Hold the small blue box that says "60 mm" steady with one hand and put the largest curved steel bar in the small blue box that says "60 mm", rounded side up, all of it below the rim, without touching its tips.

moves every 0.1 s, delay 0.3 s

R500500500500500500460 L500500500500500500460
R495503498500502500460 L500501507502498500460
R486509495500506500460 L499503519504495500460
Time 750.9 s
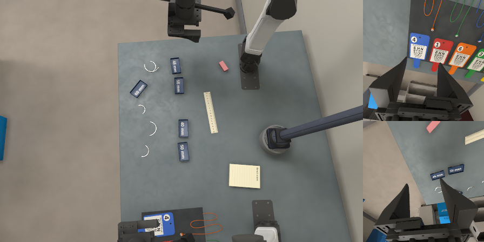C574 R513691379500600500501500400075 L483701217499600501502501400075

R476516492500512500469 L498505534508491501463
R467521488500517500500 L497505548511488501500
R463524486500519500500 L496505554512486502500
R460525485499520499500 L496505557513485503500
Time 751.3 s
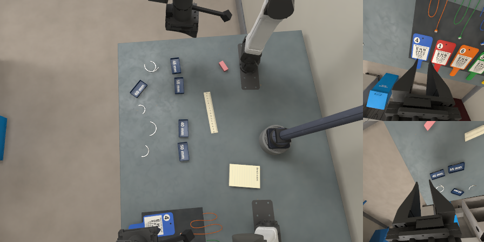C574 R507695377501600499491499400014 L483703225498600507510507401006

R459524486499520499500 L496505557513485503500
R459524486499520499500 L496505557513485503500
R459525486500520500500 L496505556513485504500
R459525486499520500500 L496505556513485505500
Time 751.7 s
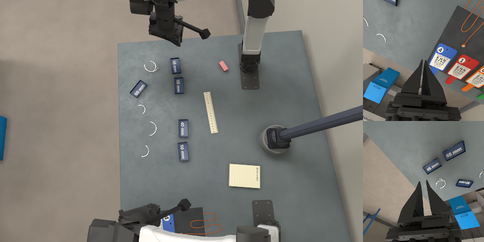C574 R494703372502600498469499405014 L481705244493598521525522406006

R459526485499520500500 L495505557513485506500
R460527485499520499500 L495504556512485506500
R465526486499518499500 L495504556511485506500
R472524489499514500500 L496504556511485507500
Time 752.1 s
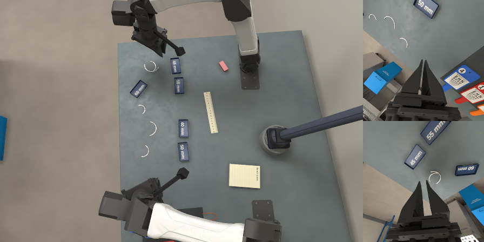C574 R477713366502600497443499418014 L479707267480592535543540419006

R480521493499509500500 L496505556511485508500
R488517495 L496506555511485508500
R494512497500502500500 L495505555510485508500
R496507498500501500500 L494504555510485509500
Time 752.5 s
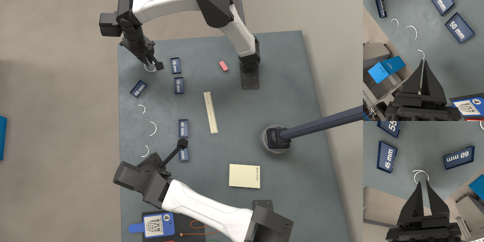C574 R468721363502600496431499427014 L478709286467585541552553433006

R498505499 L494505555510485510500
L495505555509485510500
L495504550508486509500
R499501500 L496504542507489508500
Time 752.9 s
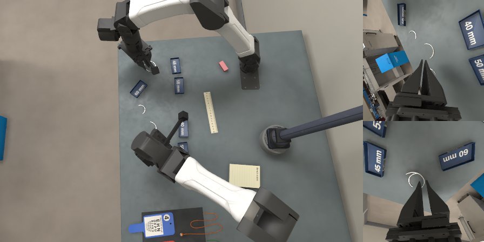C574 R467724363502600496430499428014 L476711309447573543556568453006

L497502533505491507500
L498502526504493505500
L498501517503495503500
L499500509502498502500
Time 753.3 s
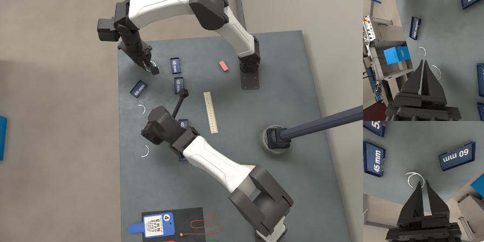C574 R467724363502600496430499428014 L475713324435564540555577466006

hold
hold
R499502500
R499504501500501500500
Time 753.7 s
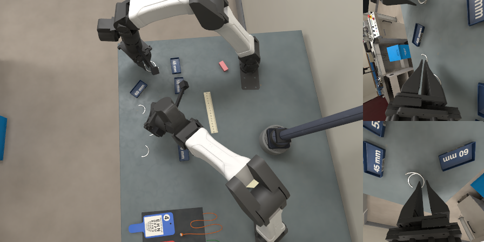C574 R467724363502600496430499428014 L475713327433562539554578469006

R498507502500502500500
R498510501
R498511501499502500500
R499509501
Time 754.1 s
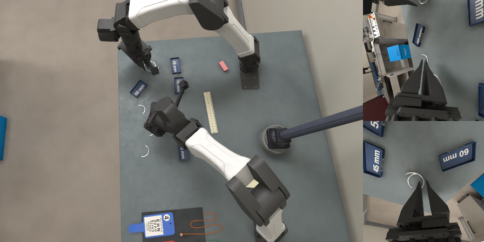C574 R466725363502600496429499429014 L475713327433562540554578469006

R499507501
hold
R499503500
hold
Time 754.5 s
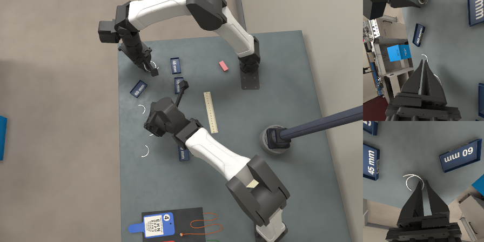C574 R466728363502600496429498430014 L475713327433562540554578469006

hold
hold
R499503499500501500493
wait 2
R498503499500500501497
hold
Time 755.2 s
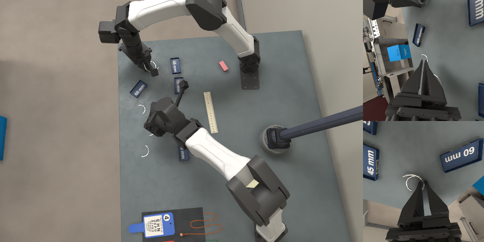C574 R466728363503600496429499430004 L475713327433562540554578469006

hold
R498504500499501501509
hold
hold
hold
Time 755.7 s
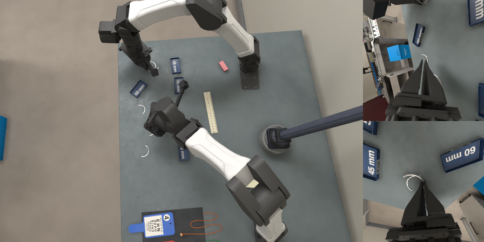C574 R466728363502600496429499430004 L475713327433562540554578469006

hold
R499500499
R499497499
R500495500
R499492500
R499490499
R499490499
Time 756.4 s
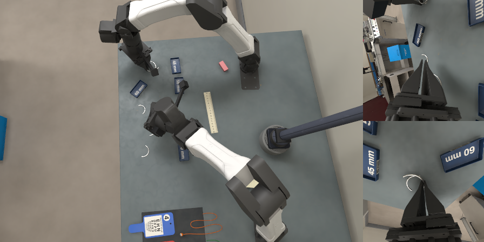C574 R467727363502600495429498430004 L475713327433562540554578469006

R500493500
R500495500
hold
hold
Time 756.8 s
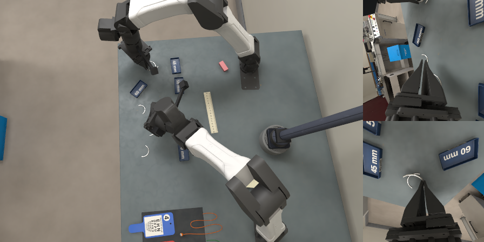C574 R466725363502600495429498430004 L475713327433562539554578469006

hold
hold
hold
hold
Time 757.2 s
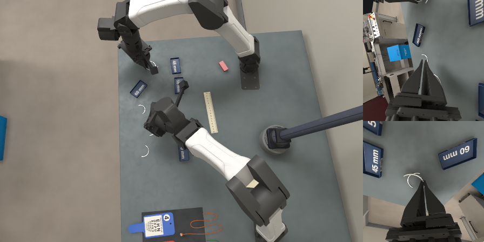C574 R466725363502600495429498430005 L475713327433562539554578469006

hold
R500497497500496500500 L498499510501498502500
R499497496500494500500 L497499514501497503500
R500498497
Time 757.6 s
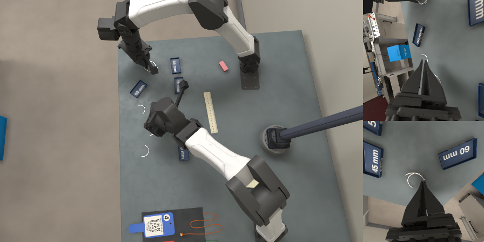C574 R466725363502600495429498430002 L475713327433562539554578469006

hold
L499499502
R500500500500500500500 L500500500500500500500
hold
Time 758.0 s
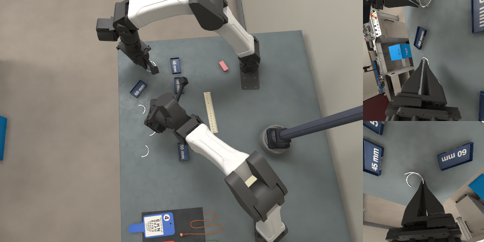C574 R466724362501600496432498427002 L474713330431561538553579470006

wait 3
R500500500500500500512
hold
hold
R500504501
R500508502500501500500
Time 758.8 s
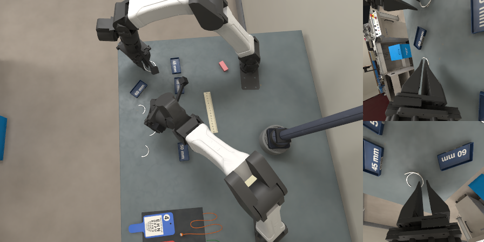C574 R466724362501600496432498427014 L474713330431561538553579470006

R500512501499502499500
R500513501
R500511501
R499507501500501500500
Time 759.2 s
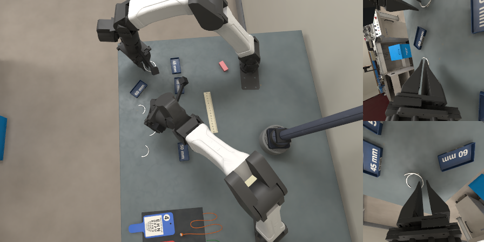C574 R466726363502600495431498428014 L474713330431561538553579470006

R499505500
R499504500
hold
hold
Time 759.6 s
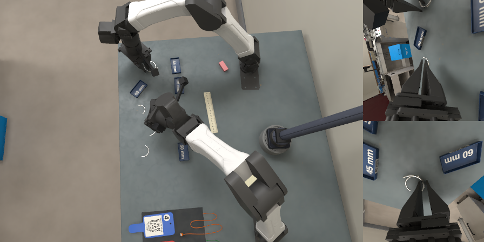C574 R466728363502600495431498428014 L474713330431561538553579470006

hold
R499504500500501500492
hold
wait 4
R498501500
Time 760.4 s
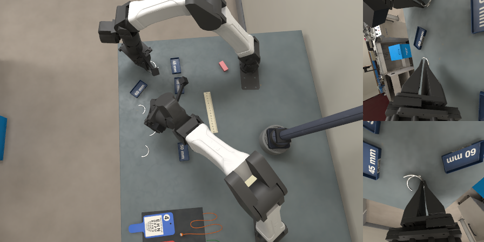C574 R467728364503600495430499428004 L474713330431561538553579470006

R499499500499500501500
R499496499
R499493499
R498490499500500501500
R499490499
R500492500
hold
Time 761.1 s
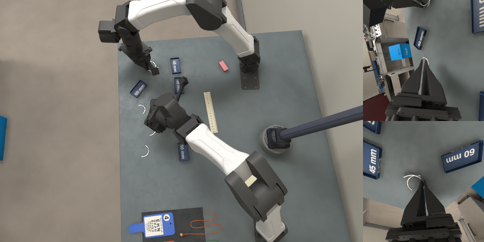C574 R466726363503600495431498428004 L474713330431561538553579470006

hold
R499497500
hold
hold
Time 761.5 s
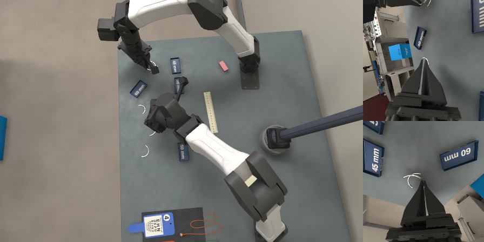C574 R466725363503600495431498428004 L474713330431561538553579470006

R500498497500496500500 L499500512501498503500
R500497494500491500500 L499502525502495505500
R499497491500486500500 L498507539503493509500
R498496489500482500500 L498511545503492510500
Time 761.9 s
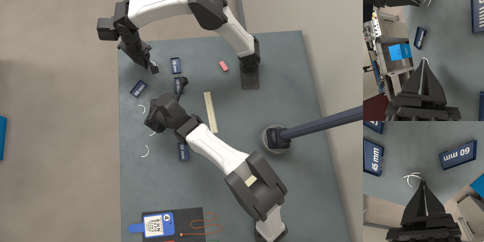C574 R466724363502600495432498427004 L474713331430560538552580470006

R497496488500480501500 L497511536503493508500
R497496488500479501500 L496509521502495505500
R497497488501480500500 L497506510
R497498488501480500500 L495503503
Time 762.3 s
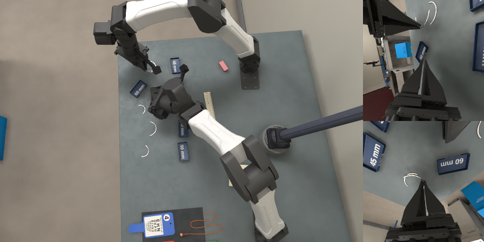C574 R465722359502600495451497413004 L473717346420551532545586477006

R497499488500480500500 L496501501
R497499487500479500500
R497499487500479501500
R497499487500480501500
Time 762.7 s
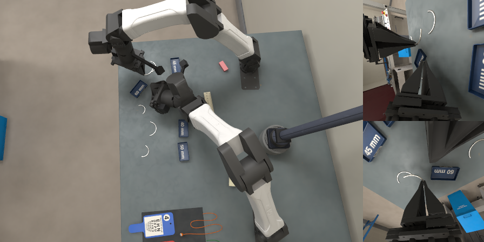C574 R464722354502600496472497404004 L472718347419550531545587478006

R497499487500480500500
R497500487500480500500
R497500487500480500500
R497500487499479500500
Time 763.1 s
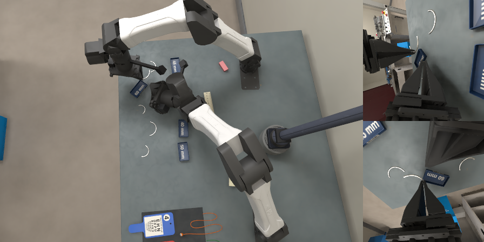C574 R462721349502600496502496400004 L472719347419550531545587478006

R497501487499479500500
R497502487499480500500
R497502488500483500500
R498502490500486500500
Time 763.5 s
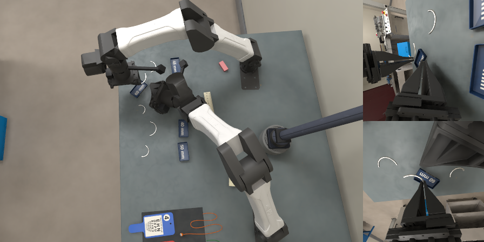C574 R461721344503600496525495403004 L472719347419550531545587478006

R499502492500490500500
R499502494500494500500
R499502496
R499503497
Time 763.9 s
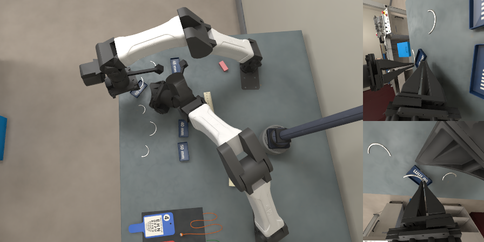C574 R460721340503600496543495410004 L472719347419550531545587478006

hold
hold
R500501500500500500500
hold
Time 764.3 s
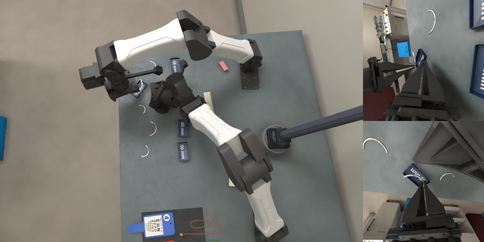C574 R459722339502600496544495410004 L472719347419550531545587478006

hold
L495503502
L492506502
L493506502
L495503502
hold
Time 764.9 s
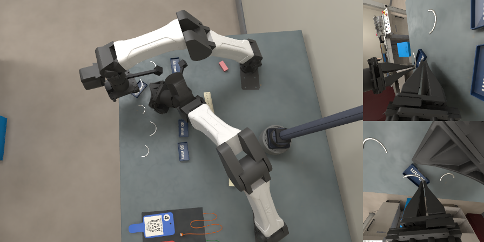C574 R460722339503600496544495410004 L471720348419550531545587478006

L498501501
hold
hold
hold
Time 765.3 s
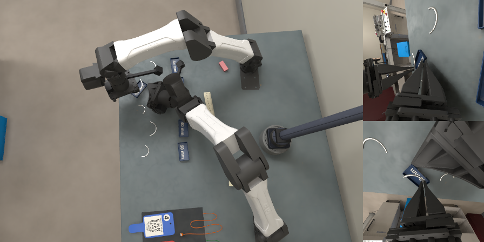C574 R460722339503600496544495410004 L470721348419550531545587479006

R500502501 L498502501499500500500
R499503502 L497504501499499500500
R499503502499499500500 L497504501
R498503501 L497503501499500500500
R498503501499499499500 L497503501
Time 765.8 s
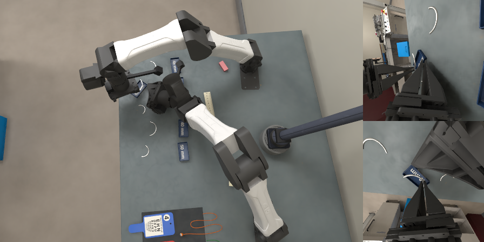C574 R460723339503600496544495410004 L469721348419550530545587479006

R498503501
R499503502 L499503500
L499503500
R500503501 L500505500
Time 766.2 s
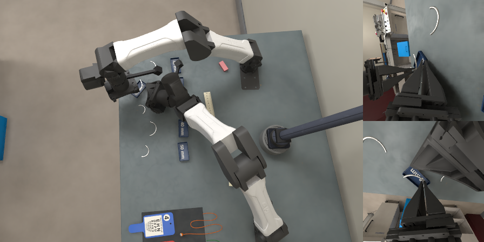C574 R459723340503600495545494411004 L468721349418549530545587479006

R499503501500499499500 L501507500
R499503500 L502506500
R500502500 L502505500
R500501500499499500500
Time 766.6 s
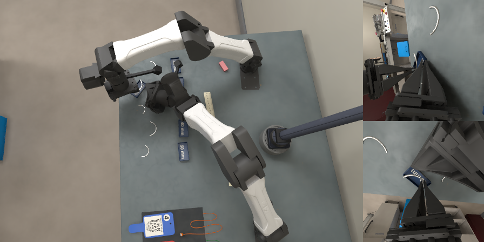C574 R459724340504600495545494411004 L468722349419550530545587478006

L501505499
hold
hold
R500501499500499501500
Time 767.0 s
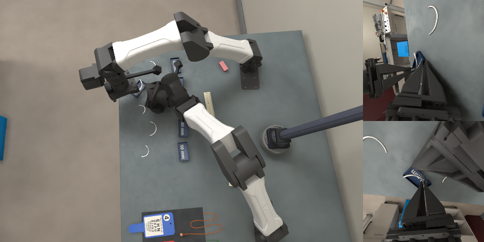C574 R459724340504600495545494411004 L468722349418549531545587479006

R500503499
R499505500500499501500
R499507500
R499505500501499501500
R499503500
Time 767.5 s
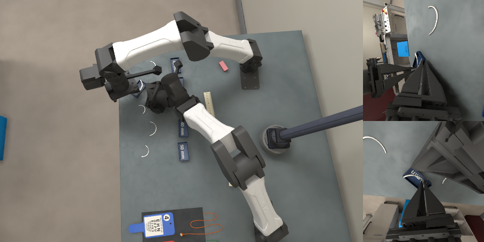C574 R459726340504600495546494411004 L468722349418549531544587479006

R499501500500499501500
hold
hold
hold
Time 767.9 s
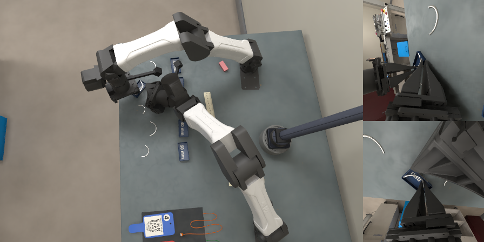C574 R459728340504600496546495412004 L468722349418549531544587479006

hold
R499499500500499501505
hold
R499498500
R500495500
